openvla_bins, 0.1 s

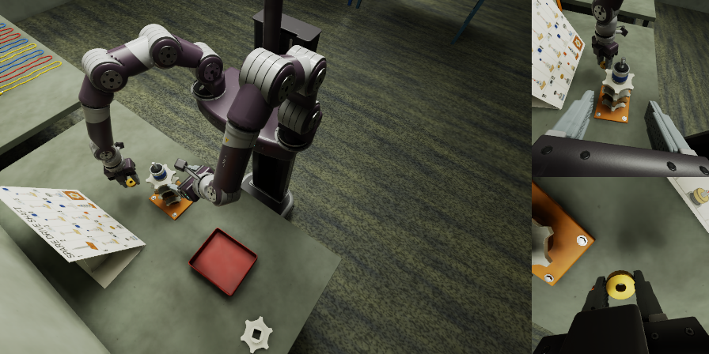R -550 21 1029, -3 52 85, -94 27 -20, 38. L -253 5 765, -68 -13 72, 59 -67 45, 71. Base. Camera 1001, 4 -52 -85

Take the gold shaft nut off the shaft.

126 134 138 128 128 128 0 128 128 128 128 128 128 193 128 128 128
